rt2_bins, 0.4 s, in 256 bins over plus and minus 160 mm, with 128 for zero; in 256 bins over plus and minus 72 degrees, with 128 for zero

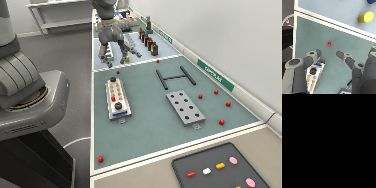R 401 199 76, 0 0 -100, 97 23 0, 44, tips 0 -35 176, 30 122 160, 0 32 178, -30 125 157. Base. Camera 361 -472 407, 18 74 -65, 96 -28 -6

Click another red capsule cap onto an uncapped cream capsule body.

0 129 133 110 128 128 127 181 128 128 128 128 128 129 128 128 128 128 128 128 128 128 128
